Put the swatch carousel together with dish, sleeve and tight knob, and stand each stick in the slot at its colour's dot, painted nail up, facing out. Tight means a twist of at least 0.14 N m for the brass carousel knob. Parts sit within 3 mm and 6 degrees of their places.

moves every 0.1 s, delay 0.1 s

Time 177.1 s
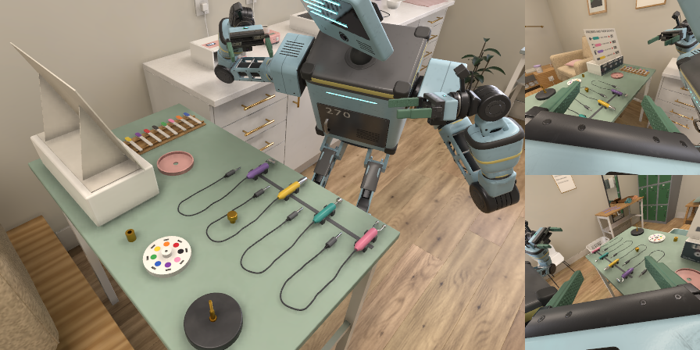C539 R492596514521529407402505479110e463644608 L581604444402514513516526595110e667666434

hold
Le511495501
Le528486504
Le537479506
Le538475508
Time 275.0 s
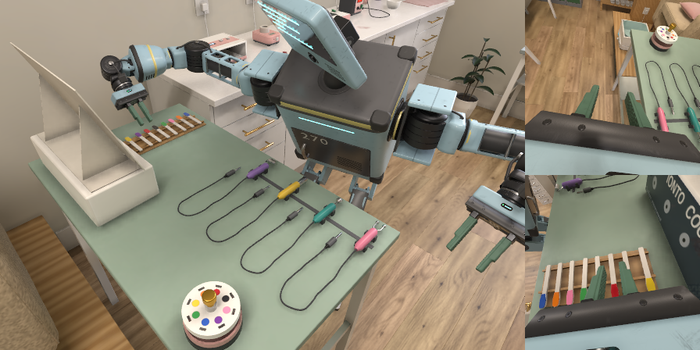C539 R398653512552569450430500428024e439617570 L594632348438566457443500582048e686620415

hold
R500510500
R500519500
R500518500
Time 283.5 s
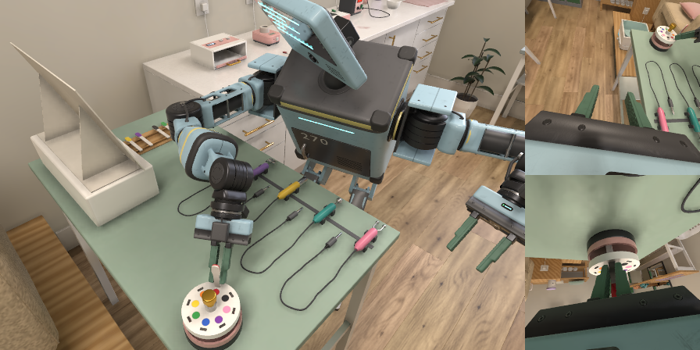C539 R474652351490573432599500485011e447621456 L594632348438566457443500582048e686620415

R493500500501481500500
R493500499501483500500
R495501499500489500500
R498502500
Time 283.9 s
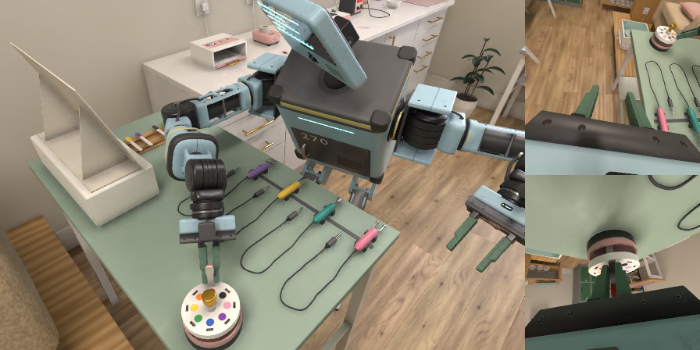C539 R471652351508573432599500512011e443623460 L594632349438566457443500582048e686620415

hold
hold
hold
R500501500500500500514
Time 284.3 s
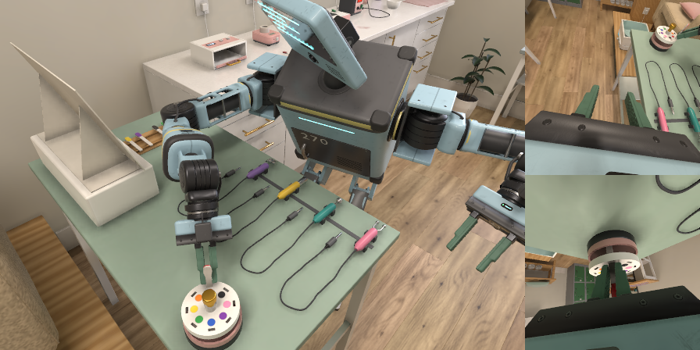C539 R470652351510573432599500515011e442623460 L594632349438566457443500582048e686620415

R500501500500500500511
hold
hold
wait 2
R499494510
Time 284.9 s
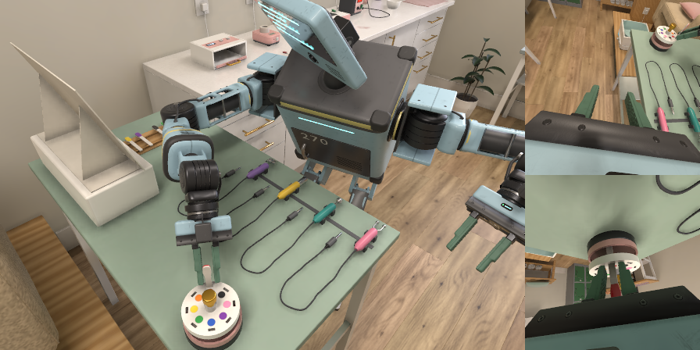C539 R470653351510573432599500515022e442624460 L594632349438566457443500582048e686620415

R497487521500500500505
R493481533500500499500
R491481542501499499500
R488483552501498498500
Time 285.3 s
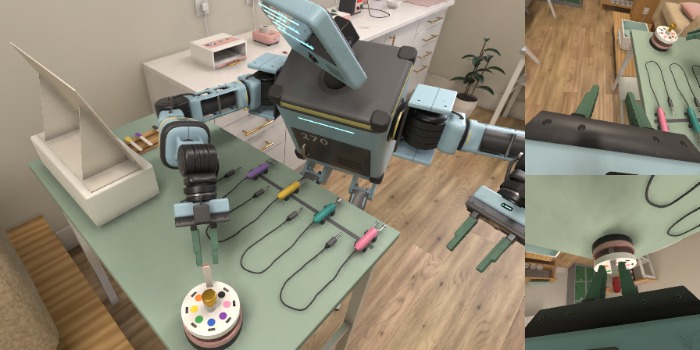C539 R468647361511573432599499515022e437622466 L594632348438566457443500582048e686620415

R486487560501497497505
R484490563501497496505
R484492564502497496497
R483493563503499495500e484499561
